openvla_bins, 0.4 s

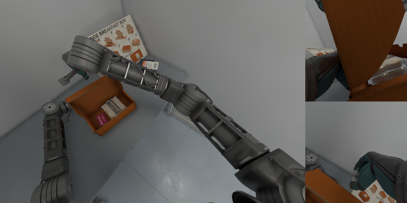R -301 -120 462, -24 30 92, -73 -68 4, 38, tips 15 20 124, 21 73 125, 4 74 125, -12 74 122. L -322 -5 672, 54 14 83, -51 84 19, 60, tips 15 -10 124, 21 -84 126, 4 -85 125, -12 -85 122. Base. Camera 1434, 0 -49 -87

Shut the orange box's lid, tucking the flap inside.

144 152 136 116 139 122 102 128 128 128 128 128 128 128 128 128 128 128 128 128 128 128 128 128 128 161 128 128 128 128 128 128 128 128 128 128 128 128 128 128 128
